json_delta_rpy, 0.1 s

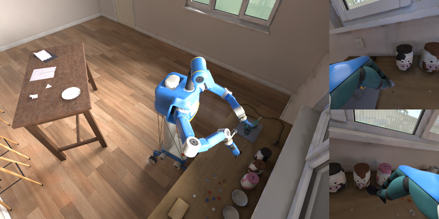R 582 -192 150, 34 35 -87, 71 -71 0, 0, tips 17 38 126, 17 53 126, 6 44 68. L 608 67 99, 18 -46 -87, -92 -39 1, 0, tips 16 -39 126, 16 -53 126, 6 -44 67. Base. Camera 420 -993 1362, -34 56 -76, 86 52 0

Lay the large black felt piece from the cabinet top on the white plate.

{"left": {"position": {"x": -3.7, "y": 19.8, "z": 8.0}, "rotation": {"roll": 0.0, "pitch": -0.1, "yaw": 4.0}}}
